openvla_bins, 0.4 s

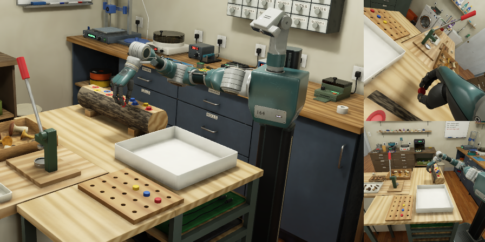R -240 -81 2054, -5 93 36, -63 24 -74, 14, tips 15 31 124, 24 60 125, 7 62 125, -10 42 59, -21 41 54. Base. Camera 800, 6 -94 -34

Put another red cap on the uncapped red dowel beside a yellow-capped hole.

101 99 192 128 130 129 0 128 128 128 128 128 128 128 128 128 128 128 128 128 128 128 128 128 128
